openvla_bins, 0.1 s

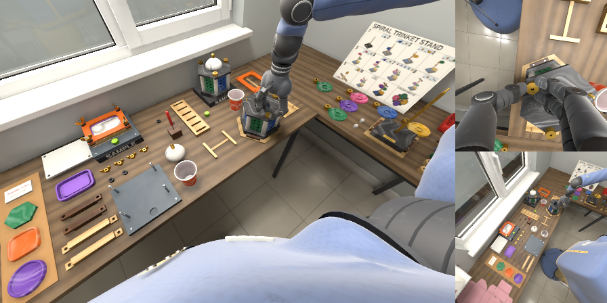R 165 -154 698, 0 57 82, -69 -60 41, 13, tips 0 -19 176, 15 16 178, -15 17 178. Base. Camera 649, 0 -56 -83

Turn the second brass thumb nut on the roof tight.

127 128 128 128 149 157 1 128 128 128 128 128 128 128 127 128 128 128 128
